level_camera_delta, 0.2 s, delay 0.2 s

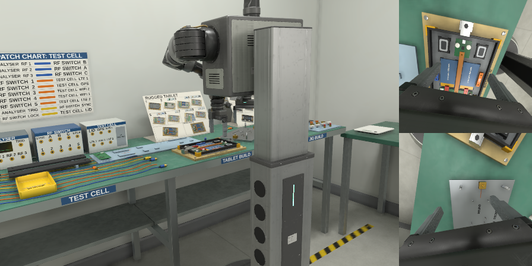R 251 318 1747, 0 100 0, -94 0 33, 110. L 82 344 1578, 0 100 0, 51 0 -86, 110. Base. Camera 434, -1 21 98, 100 4 0

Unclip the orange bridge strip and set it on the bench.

L487505496500498500460 B500500500
